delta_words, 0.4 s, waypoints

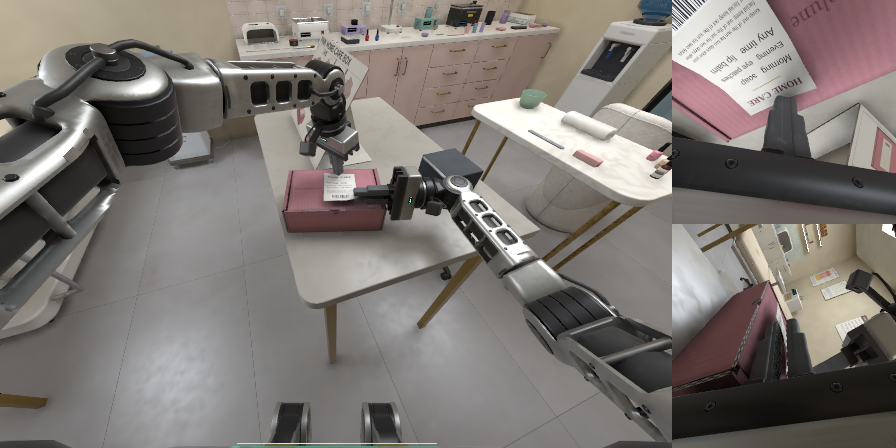R 50 339 381, -100 1 -3, -1 -99 15, 7. L 5 344 486, 13 98 18, -73 -2 69, 0. Base. Head 0 49. Camera 434, 0 75 66, 100 0 0

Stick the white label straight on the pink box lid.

R right 6 up 2 near 18 tipright 1 open 2 L left 1 down 5 tipaway 0 open 1 B500500500
